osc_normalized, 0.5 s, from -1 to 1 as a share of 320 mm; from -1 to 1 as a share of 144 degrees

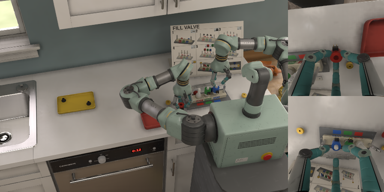R 472 -46 124, 0 0 -100, 36 93 0, 39, tips 0 -28 146, 24 14 147, -24 14 147. L 412 159 50, -1 0 -100, -48 88 0, 26, tips 0 22 146, 18 -11 146, -18 -10 147. Base. Camera -803 541 1312, 72 -11 -69, -17 -99 -2

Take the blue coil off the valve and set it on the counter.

[-0.002, 0.002, 0.000, 0.000, 0.000, 0.000, 0.44, 0.000, 0.000, 0.000, 0.000, 0.000, 0.000, 0.000, 0.000, 0.000, -0.001, -0.003, -0.001, 0.000, 0.000, 0.000, 0.84, 0.000, 0.000, 0.000, 0.003, 0.003, 0.000, -0.004, 0.002, 0.001, 0.000, 0.000, 0.000]
